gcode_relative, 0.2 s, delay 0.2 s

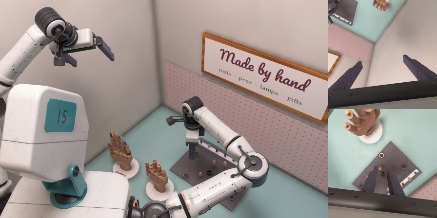R 429 -333 968, -1 1 -100, 100 -2 -1, 30. L 495 15 1380, 56 -10 -82, -5 99 -15, 128. Base. Camera -338 -342 1930, 73 11 -68, 9 -99 -6

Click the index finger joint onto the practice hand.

T1 G91 G1 X15.0 Y-32.7 Z-28.0 A0.0 B-0.2 C6.4 S29.8
